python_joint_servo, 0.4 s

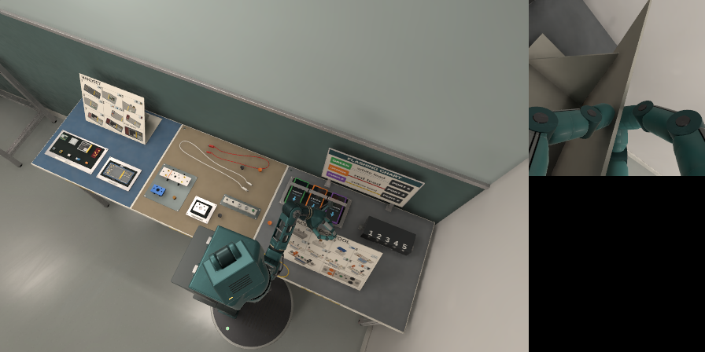R joints -87 14 112 -40 -93 130, 296 351 263, 85 -27 -46, -3 -89 46, 0, tips 0 -11 148, 5 3 146, -5 3 147. Torso joints 828. Base. Camera 221 -121 1848, -18 36 -91, 92 39 -3
arm.servo_j([-1.520, 0.241, 1.947, -0.706, -1.619, 2.267])
arm.gripper.move(0.000)
arm.move_thumb(0.000, -0.011, 0.148)
arm.move_index(0.005, 0.003, 0.146)
arm.move_middle(-0.005, 0.003, 0.147)
torso.move(0.828)
base.move(0.000, 0.000, 0.000)

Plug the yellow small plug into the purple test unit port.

arm.servo_j([-1.421, 0.264, 2.012, -0.679, -1.660, 2.181])
arm.gripper.move(0.019)
arm.move_thumb(0.000, 0.011, 0.134)
arm.move_index(-0.019, -0.011, 0.126)
arm.move_middle(0.019, -0.011, 0.124)
